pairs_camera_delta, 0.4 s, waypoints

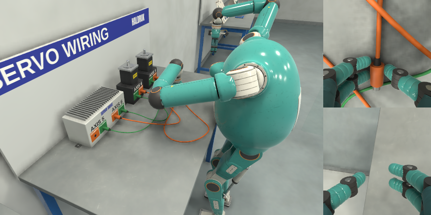R 355 -395 1462, 0 83 56, -18 55 -81, 32, tips 0 -25 146, 12 24 147, -12 24 146. L 81 -33 1249, 2 79 61, -95 -17 25, 17, tips 0 17 146, 12 -16 146, -12 -16 148. Base. Camera 699, 0 -82 -57

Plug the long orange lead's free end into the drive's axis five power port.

R: position x=+0 y=+0 z=+0 grip=-1 thumb thumb_x=+0 thumb_y=+0 thumb_z=+0 index index_x=+0 index_y=+0 index_z=+0 middle middle_x=+0 middle_y=+1 middle_z=+0 | L: position x=+0 y=+1 z=+1 grip=-17 thumb thumb_x=+0 thumb_y=-15 thumb_z=-6 index index_x=+0 index_y=+8 index_z=-3 middle middle_x=+0 middle_y=+12 middle_z=-5
